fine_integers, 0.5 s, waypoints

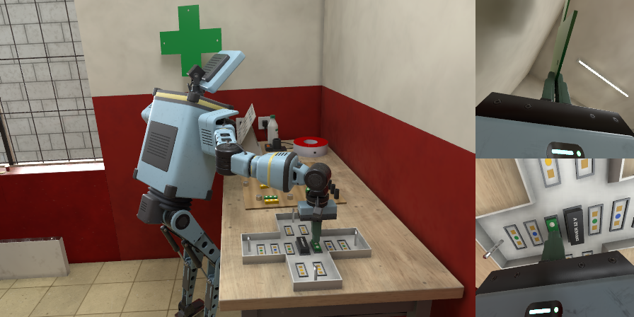R -54 -810 40, 0 0 -100, -76 65 0, 0. L 345 343 477, 7 3 100, -87 -49 8, 4. Base. Camera -855 -1374 635, 62 72 -32, 74 -67 -5
-5387,-80987,3985,13220,-28493,-35,0,34494,34284,47729,520,783,20863,393,0,0,0

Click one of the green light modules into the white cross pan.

-5393,-80982,3025,13229,-28493,-51,0,34485,34247,47848,545,738,20865,39,1,5,0
